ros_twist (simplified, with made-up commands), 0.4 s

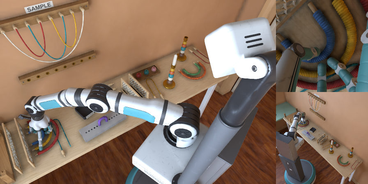R 738 309 23, 6 12 -99, -41 -90 -13, 23, tips 0 -19 146, 111 -36 131, 11 16 147, -12 16 146, -111 -36 131. Base. Camera -29 500 1178, 34 -52 -78, -81 -59 4

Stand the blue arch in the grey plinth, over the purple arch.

twist: {linear: {x: -0.002, y: 0.000, z: -0.019}, angular: {x: 0.00, y: 0.00, z: 0.00}}
gripper: {position: 0.023}
thumb: {thumb_x: 0.000, thumb_y: 0.000, thumb_z: 0.000}
index: {index_x: 0.000, index_y: 0.000, index_z: 0.000}
middle: {middle_x: 0.000, middle_y: 0.000, middle_z: 0.000}
ring: {ring_x: 0.000, ring_y: 0.000, ring_z: 0.000}
little: {little_x: 0.000, little_y: 0.000, little_z: 0.000}
cmd_vel: {linear: {x: 0.000, y: 0.000}, angular: {z: 0.000}}
